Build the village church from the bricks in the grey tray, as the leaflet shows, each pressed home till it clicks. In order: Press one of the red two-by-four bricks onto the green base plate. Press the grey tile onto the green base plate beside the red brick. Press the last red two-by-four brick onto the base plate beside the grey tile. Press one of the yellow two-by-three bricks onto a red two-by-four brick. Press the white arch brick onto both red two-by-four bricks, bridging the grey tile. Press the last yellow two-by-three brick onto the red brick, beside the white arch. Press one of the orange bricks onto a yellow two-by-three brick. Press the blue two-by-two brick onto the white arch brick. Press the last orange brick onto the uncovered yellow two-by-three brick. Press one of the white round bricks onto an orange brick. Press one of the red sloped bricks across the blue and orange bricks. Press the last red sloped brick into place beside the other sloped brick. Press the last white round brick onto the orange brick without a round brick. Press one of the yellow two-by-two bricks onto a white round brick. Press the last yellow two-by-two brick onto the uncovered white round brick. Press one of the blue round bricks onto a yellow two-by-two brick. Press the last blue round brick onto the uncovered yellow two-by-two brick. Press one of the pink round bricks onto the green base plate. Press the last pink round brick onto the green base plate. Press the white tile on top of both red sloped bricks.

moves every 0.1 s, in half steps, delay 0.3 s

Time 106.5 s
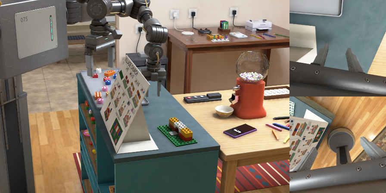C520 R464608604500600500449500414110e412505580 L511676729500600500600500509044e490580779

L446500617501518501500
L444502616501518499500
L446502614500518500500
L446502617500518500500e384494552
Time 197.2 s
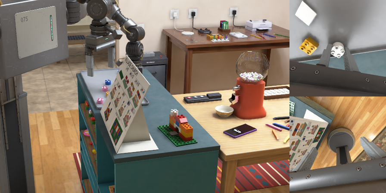C520 R465608604500600500449500414110e412505580 L490688788500600499513501599030e446579808

L537460413500514500500
L543470397500516500500
L546480385500516500500
L547486381500516500500
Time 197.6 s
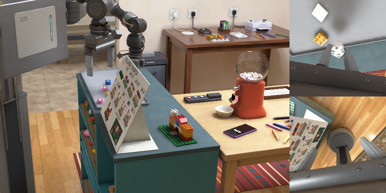C520 R464608604500600500449500414110e412505580 L493677779500600500517500598030e450578807

L549488380500518500500
L547490381500518500500
L547492381500518500500
L549492380499518501500e604498415
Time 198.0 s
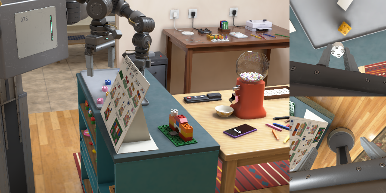C520 R464608604500600500449500414110e412505580 L502674758500600500528500596030e468578798

L547492381499516501500e599490410
L549490380500516500500e589492402
L547490381500518500500e584494399
L547490381500518500500
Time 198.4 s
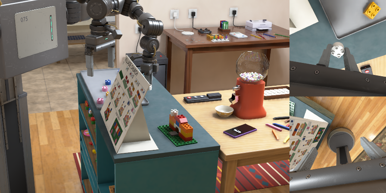C520 R464608604500600500449500414110e412505580 L511672736500600500539500592030e487578783

L549490383499518499500
L549490383499516499500
L547492381499516499500
L547492381500516500500
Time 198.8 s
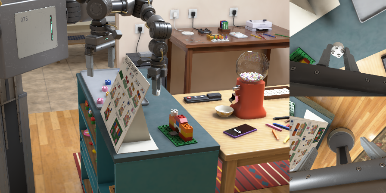C520 R464608604500600500449500414110e412505580 L519670714499600500549500587030e502577763

L547490378500518500500e540490377
Re501500499 L547490381500518500500e532476371
L547490381500518497500e524474371
L547492384500516497500e515486373
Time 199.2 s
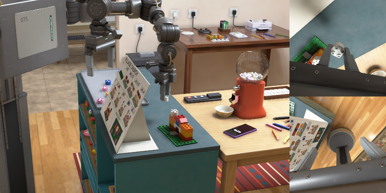C520 R464608604500600500449500414110e412505580 L528669692499600500558500582030e511577742

L544492390499516499500e508494380
L541496398500514500500
L537500413500514500500
L529506426500510497500
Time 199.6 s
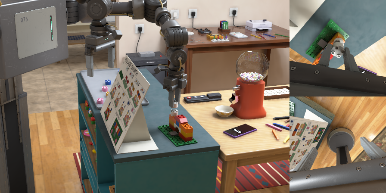C520 R464608604500600500449500414110e412505580 L537667670500600500566500575030e514574717

L526506440499508499500
L520508451499508499500
L515510464
L509514475
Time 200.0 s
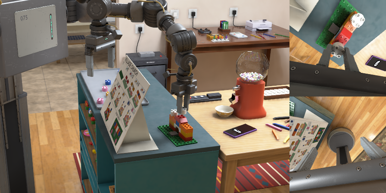C520 R465608603500600500449500414110e412505580 L543667654500600500572500569030e512575699

L506518486500502500500
L503522492
L503524497
L501524499
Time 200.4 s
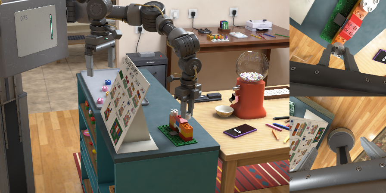C520 R464608604500600500449500414110e412505580 L546670647500600500574500567030e511578691

L500516500
hold
hold
hold
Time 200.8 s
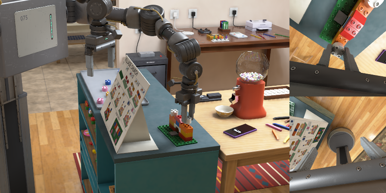C520 R464608604500600500449500414110e412505580 L547674646500600500575500566030e510581689

L500504500
L503510500
L504512499
L506508497
L503506497
